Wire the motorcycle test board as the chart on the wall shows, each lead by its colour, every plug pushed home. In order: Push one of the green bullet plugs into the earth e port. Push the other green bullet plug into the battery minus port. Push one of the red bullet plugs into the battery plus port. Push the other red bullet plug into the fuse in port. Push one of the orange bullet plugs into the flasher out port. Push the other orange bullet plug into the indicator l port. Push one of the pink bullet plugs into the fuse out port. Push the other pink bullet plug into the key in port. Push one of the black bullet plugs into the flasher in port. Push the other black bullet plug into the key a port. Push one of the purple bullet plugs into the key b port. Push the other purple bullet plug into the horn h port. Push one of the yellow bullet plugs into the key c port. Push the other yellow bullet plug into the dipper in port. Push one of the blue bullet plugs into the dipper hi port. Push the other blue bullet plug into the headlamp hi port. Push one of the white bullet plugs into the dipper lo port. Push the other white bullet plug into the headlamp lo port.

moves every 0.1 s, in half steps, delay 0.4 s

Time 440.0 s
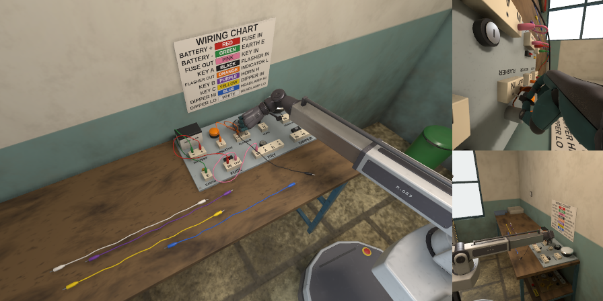C550 R514692454438569537447498415000t519537604i519557603m507532571r492529565l483531557e572655440

R510498496517500525500
R510500496518500527500
R510500496518500527500
R511500497516502524500
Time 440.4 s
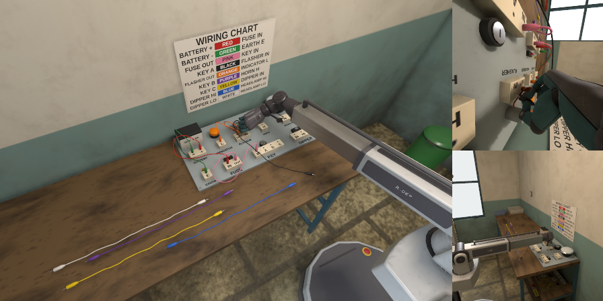C550 R514693454435565539447498415000t518537604i519557604m507533576r492530569l483531561e574657439

R508500497509500514500
R507500499504500504500i500496498m500500499r500500498l501500500
R504500499501500501500t501502499i500497499
Rm500500501r500500499l500500501
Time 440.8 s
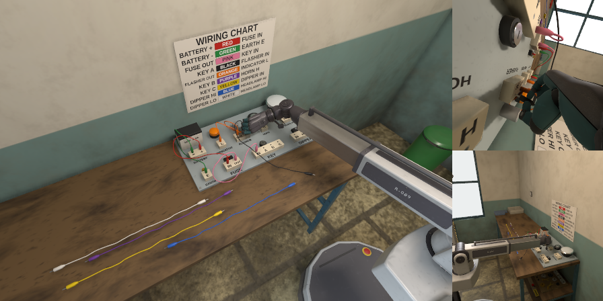C550 R516692453424546546447499415000t518537604i519557604m507533577r492530570l483531562e581664434

hold
Rt500503498
Rt501504498i501497498
R501500499503500500500t501506497i501495497m500500498r499500497l501500499
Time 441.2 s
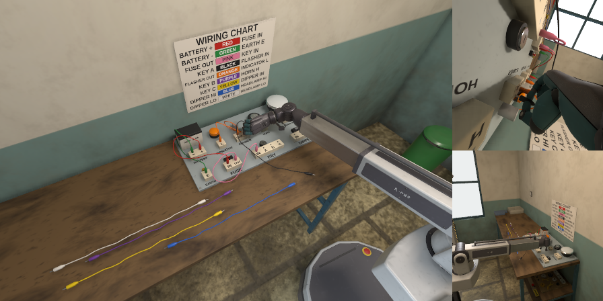C550 R517692452422539549447500415000t518537604i519557604m507533577r492530570l483531562e583666432

R501500499506500500500m500499496r500499496l501500497
Ri501494497m500499496
Ri501495497m500499496r500500496l501500497
R503500500
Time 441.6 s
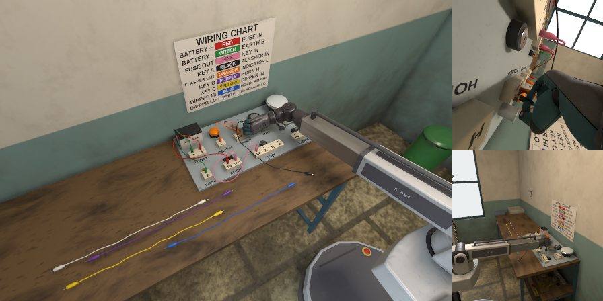C550 R517692452422539549447500415000t518537604i519557604m507533578r492530570l482531562e583666432

Rt501507496m500500497r500500497
R503502503
R501502504
R500502503
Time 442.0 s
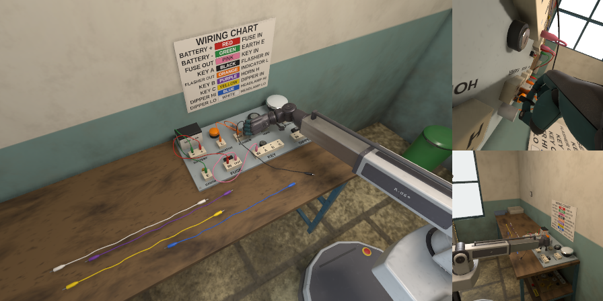C550 R517692452422538550447502415000t518537605i519556603m507532573r492529566l483531558e583666431

R499502501t501508495i501495497m500500499r499500498l501500500
R500502500t501509495i501493497
R501504499t502510494i502492496
Rt502512493i502491495
